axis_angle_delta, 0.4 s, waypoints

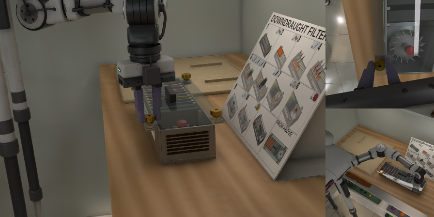R 493 -557 902, 0 0 -100, 98 19 0, 24. Base. Camera 393 -1544 1232, 12 94 -30, 99 -15 -6

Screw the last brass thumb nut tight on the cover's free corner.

position: 0.2 -0.2 -0.2; rotation: -0.07 -0.07 -0.99 4.9; gripper: 3.4
base: 0.0 0.0 0.0
